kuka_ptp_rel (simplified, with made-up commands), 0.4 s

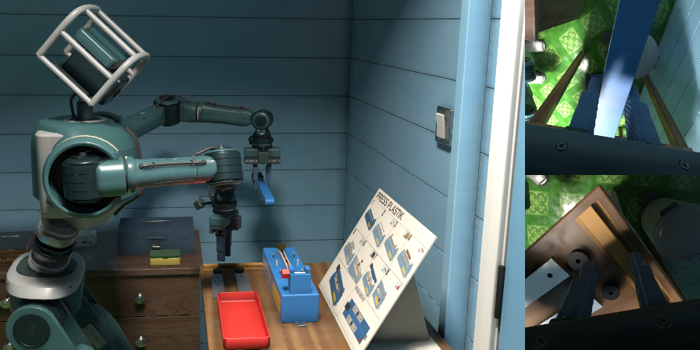R joints 92 -9 -109 81 -84 71 -66, 379 122 843, 0 0 -100, 42 91 0, 36. L joints 111 57 -115 77 103 -85 -73, 519 406 972, 0 -1 -100, 100 -1 0, 25. Torso joints 366. Base. Camera 230 -1763 1477, 13 97 -21, 99 -13 2

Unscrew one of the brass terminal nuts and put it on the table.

R: PTP_REL {A1 2.82, A2 2.25, A3 0.36, A4 -0.94, A5 2.49, A6 0.61, A7 43.24}
L: GRIP(0.1)
